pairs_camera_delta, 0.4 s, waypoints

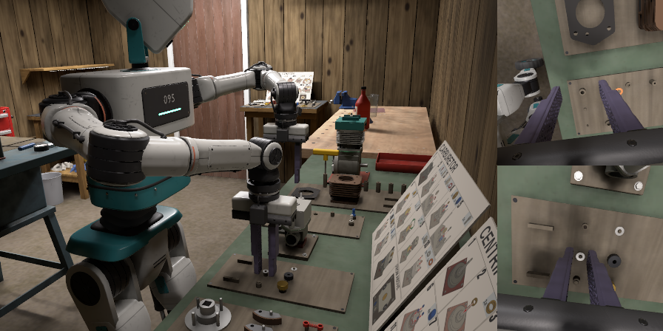R 37 224 879, 3 96 28, 93 8 -35, 22. L 116 38 1239, 3 96 28, 93 7 -35, 58. Base. Camera 480, -3 -96 -28

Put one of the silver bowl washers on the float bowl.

R: position x=+0 y=-4 z=-1 grip=-11 | L: rotation rx=-0.1 ry=+0.0 rz=-0.1 | base forward=+0 left=+0 turn_left=+0.0
